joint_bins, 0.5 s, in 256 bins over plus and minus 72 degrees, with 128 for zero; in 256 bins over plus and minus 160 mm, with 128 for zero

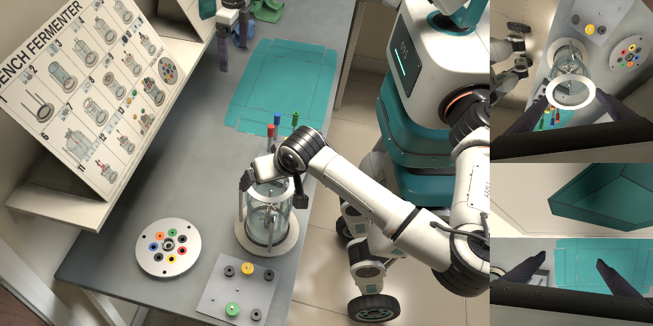R joints 103 37 -97 76 -80 94 -119, 550 -239 232, 0 0 -100, -39 -92 0, 128. L joints 101 69 -94 113 -73 70 -28, 449 223 222, 16 -42 -89, 94 34 1, 119. Torso joints 384. Base. Camera 501 791 973, 1 -63 -77, -100 -2 0

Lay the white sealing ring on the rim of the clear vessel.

128 128 128 128 128 128 128 255 128 130 128 129 128 128 127 216 128 128 128 128
